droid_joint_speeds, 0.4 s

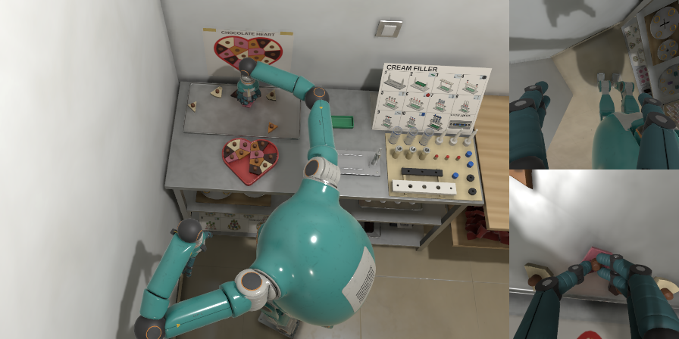R joints 70 82 -37 74 85 -93 -29, 540 -510 840, 0 -1 -100, 80 60 -1, 6, tips 0 -12 145, 12 11 146, -12 12 146. L joints 108 84 -39 137 -55 105 -3, 309 208 1023, 0 0 -100, 0 -100 0, 126, tips 0 75 145, 12 -74 147, -12 -74 147. Torso joints 386. Base. Camera -99 534 2661, 22 -38 -90, -86 -51 0

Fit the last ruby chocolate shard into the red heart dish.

[0.08, 0.07, 0.05, 0.11, 0.05, -0.15, -0.12, 1.00, 0.000, 0.000, 0.000, 0.000, 0.000, 0.000, 0.000, 0.000, 0.000, 0.00, 0.00, 0.00, 0.00, 0.00, 0.00, 0.00, 0.00, 0.000, 0.000, 0.000, 0.000, 0.000, 0.000, 0.000, 0.000, 0.000, 0.000, 0.000, 0.000, 0.000]
